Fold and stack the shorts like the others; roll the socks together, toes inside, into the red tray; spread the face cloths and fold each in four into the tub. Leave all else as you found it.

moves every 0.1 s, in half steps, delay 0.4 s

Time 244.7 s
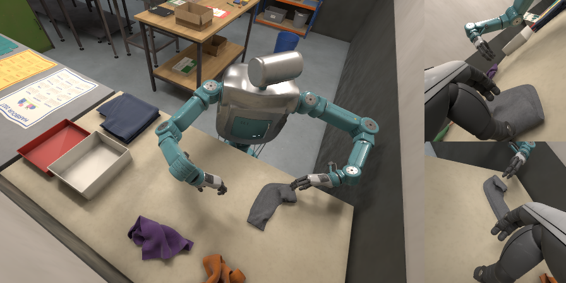C552 R511690339500600500600500499059t515510624i521584625m504584625e463670395 L613705352447585493584553512050t515486625i521420625m504421626e697668415

L486508498t500494499i500504499m500502499
L483504498t500491498i500507499m500504499e494516495
L486502498t500501500i500501500m500501500e496516499
L490500499e496512499
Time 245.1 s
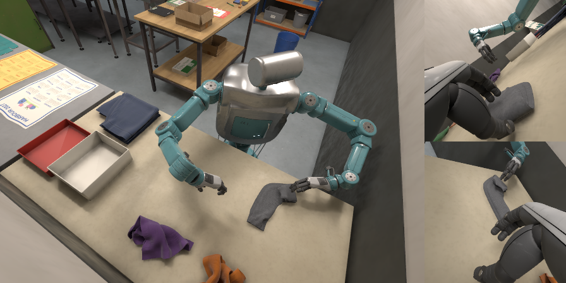C552 R511690339500600500600500499059t515510624i521584625m504584625e463670395 L614711352439579492578561511043t515482625i521423625m504424625e696672415

L493500499e499506499
Le500504500
Lt500502500
hold
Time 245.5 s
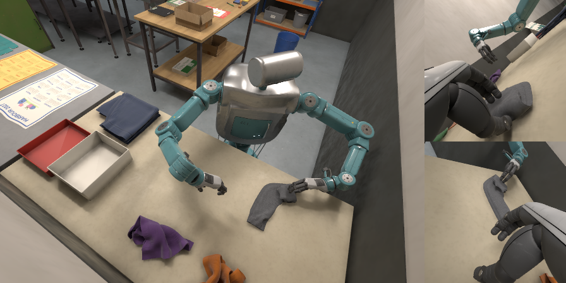C552 R511690339500600500600500499059t515510624i521584625m504584625e463670395 L611712352439579493578561511033t516476623i521428625m504426625e695674414

Lt499503501
hold
Lt499504501
hold
